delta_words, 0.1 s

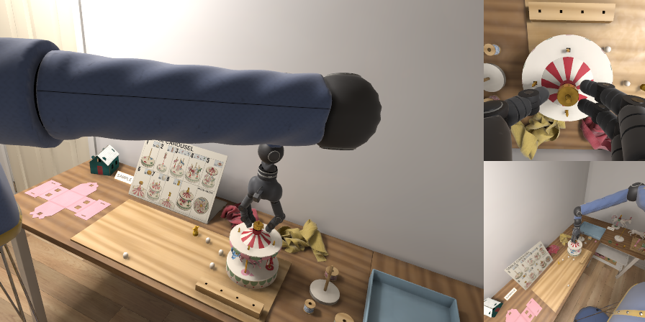R 126 668 881, 0 100 -1, -89 0 46, 42, tips 0 -34 176, 15 32 178, -15 31 178. Base. Camera 1645, 4 45 89, 100 -10 0

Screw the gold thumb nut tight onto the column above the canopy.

R right 1 down 1 away 2 ccw 25t500499500i500500500m500500500
